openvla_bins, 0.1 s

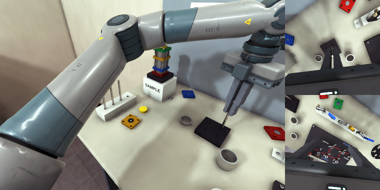R 464 98 132, 0 82 57, 92 22 -32, 128. L 278 47 435, 0 82 57, 44 51 -74, 7. Base. Head 23 35. Camera 396, 0 -82 -57

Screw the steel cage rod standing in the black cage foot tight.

128 128 128 128 128 128 255 128 128 128 128 96 105 44 128 128 128 128 128
